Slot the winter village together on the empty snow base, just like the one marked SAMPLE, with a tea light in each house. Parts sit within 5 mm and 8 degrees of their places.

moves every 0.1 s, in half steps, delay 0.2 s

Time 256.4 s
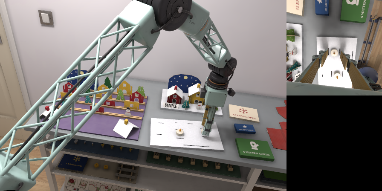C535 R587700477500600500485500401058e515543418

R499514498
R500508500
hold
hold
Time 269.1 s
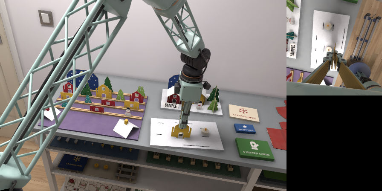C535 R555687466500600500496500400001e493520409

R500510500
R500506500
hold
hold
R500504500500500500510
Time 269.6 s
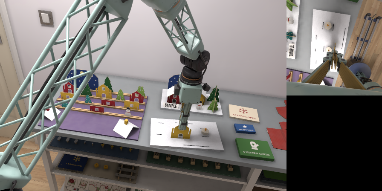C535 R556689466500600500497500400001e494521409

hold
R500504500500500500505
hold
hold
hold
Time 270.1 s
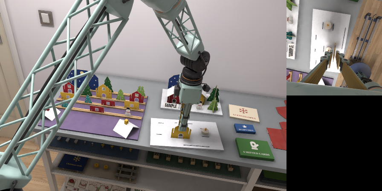C535 R556690466500600500497500400014e495521410

hold
hold
hold
hold
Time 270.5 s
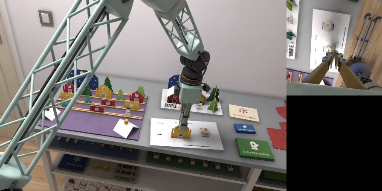C535 R556690466500600500497500400006e494521410

R500482500500500500511
R500458500
R496428501
R489416508500500500506
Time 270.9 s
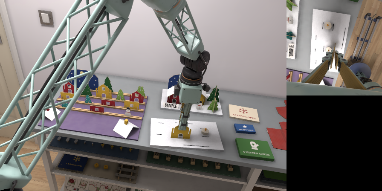C535 R556689466500600500497500400006e494521409

R463426528
R438450547498502501500
R419480562
R411496565498502501500
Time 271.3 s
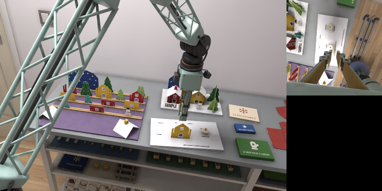C535 R552673468501600501496501400022e486513404

R409504566501504502500
R410504566
R410502566501502502500
R410504566501502502500
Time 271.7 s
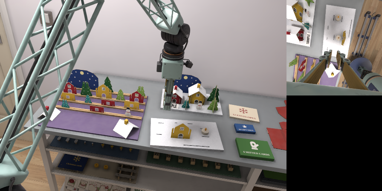C535 R534670481501600499494499400022e475511410

R410504566502502503500
R410502566502502503500
R410504566501504504500
R410504566
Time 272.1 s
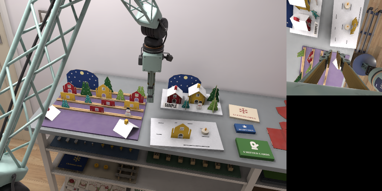C535 R515671495502600499492499400022e466512418

R411504568502502503500
R411504565502502503500
R411504565502504503500
R410504566
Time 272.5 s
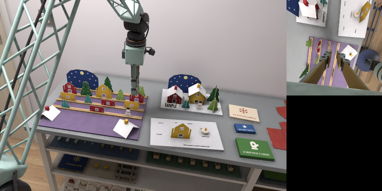C535 R494671511502600499490499401022e454514428

R410502566504502502500
R412502566504502502500
R411504565502502503500
R415506564502502503500
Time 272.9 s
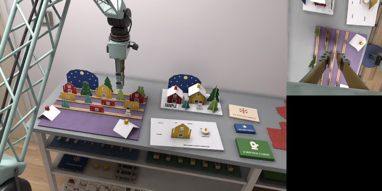C535 R477672523502600499488499401022e447517434

R427510556502502503500
R441514542502502503500
R465522527
R486524511
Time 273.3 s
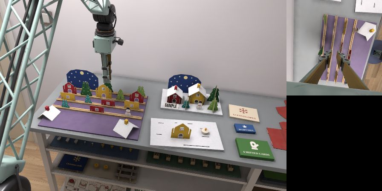C535 R460673536501600499486499401022e438521442

R500518503
hold
hold
hold
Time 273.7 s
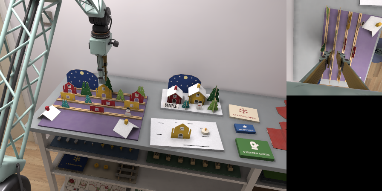C535 R455677540501600499486499401022e436524445

hold
hold
hold
R500514500
R499530498
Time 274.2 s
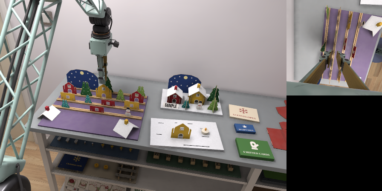C535 R455677539500600500486500401022e437524445

R499542498
R499540498
R500534503
R500528500
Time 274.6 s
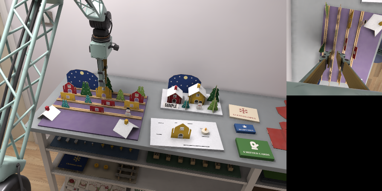C535 R455683539500600500486500401022e437526447

R500514500
hold
hold
R500500500500500500478
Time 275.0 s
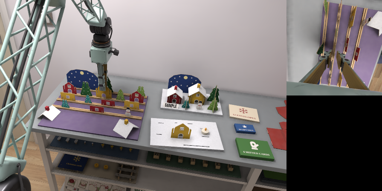C535 R455688539500600500486500401022e437529450

hold
hold
hold
hold
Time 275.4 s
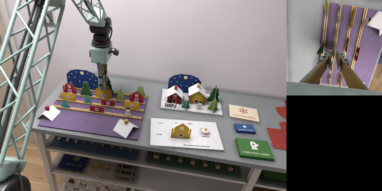C535 R455688539500600500486500401012e437529450

hold
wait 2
R500480500
R500456500
R499424498
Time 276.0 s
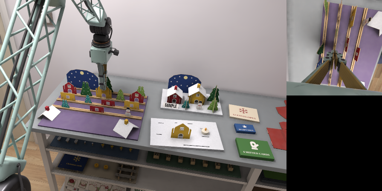C535 R455688539500600500486500401001e437529450

R502408499
R509396496
R522402489
R551438471
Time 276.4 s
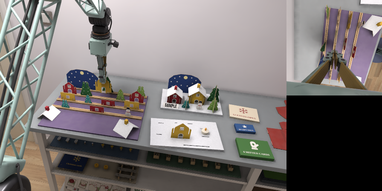C535 R455674539500600501486501401001e436522443

R581478454497498500500
R596510445
R601518444497498500500
R599520445499496498500
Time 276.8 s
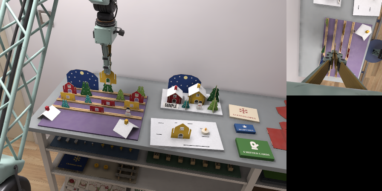C535 R465660534500600501486501401001e440516434

R598522444
R597522442
R599522445499498496500
R598522444498496497500
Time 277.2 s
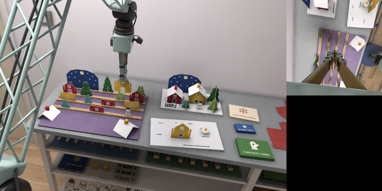C535 R485665522499600500489500401001e451515430

R596520445498496497500
R596522445
R598522444499498496500
R598522444499496496500
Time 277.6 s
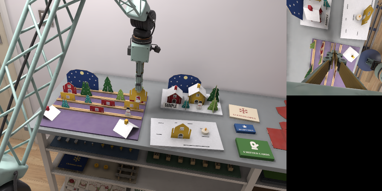C535 R506669510499600500491500400001e462515425

R598522444
R599522445499498498500
R596522445499498498500
R596522445498496497500
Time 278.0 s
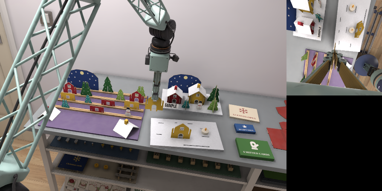C535 R526674498499600501493501400001e474517421

R593522447
R582524453499498496500
R565528463
R537528479
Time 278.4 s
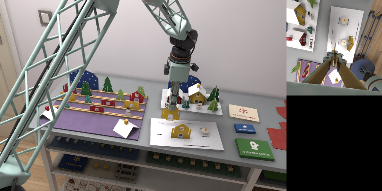C535 R547678486499600500495500400001e486521417

R514528492
R502518499
R498506501499498498500
hold
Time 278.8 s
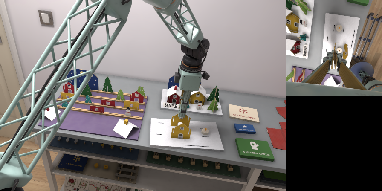C535 R556684481499600500496500400001e493524416

hold
hold
hold
hold
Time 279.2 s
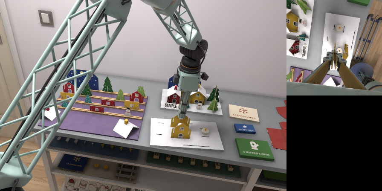C535 R556685481500600500496500400001e493524416

R501504502
R501508502500502500500
R500512500
R500512500
R500512500
R500512500
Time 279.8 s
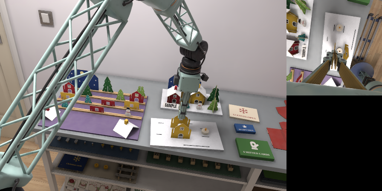C535 R556686481500600500495500400001e494525417

R500512500
R500510500
R500512500
hold
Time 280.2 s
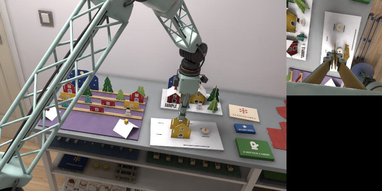C535 R556688481500600500496500400001e494526418

hold
R502504499
R502494499
R500488500
R500486500
R500492500
hold
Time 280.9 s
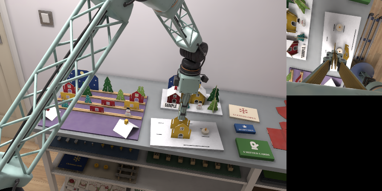C535 R556687481500600500496500400001e494526417

hold
R500496500
R500492500
hold
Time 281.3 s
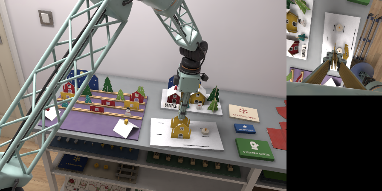C535 R556686481500600500496500400001e493525417

hold
R500500500
hold
hold
hold
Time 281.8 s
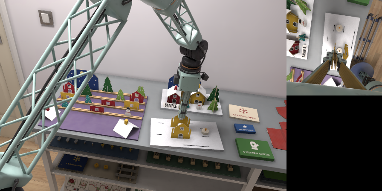C535 R556685481500600500496500400001e493525416

hold
R500504500500498500500
R500506500
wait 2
R500504500
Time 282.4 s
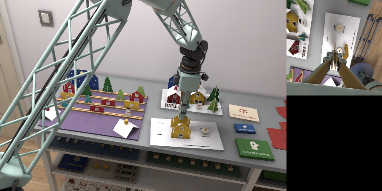C535 R556686481500600500497500400001e493525417

R500510500
R500516500
R500516500
R500510500
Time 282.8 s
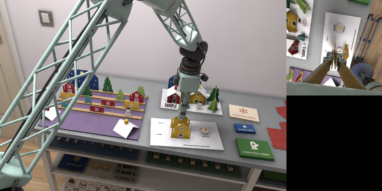C535 R556687481500600500496500400001e494525417

R500506500
hold
hold
R500506500500500500510
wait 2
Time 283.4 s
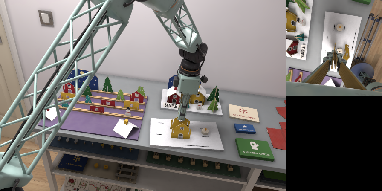C535 R556688481500600500496500400001e494526418

R500506500500500500505
hold
hold
hold
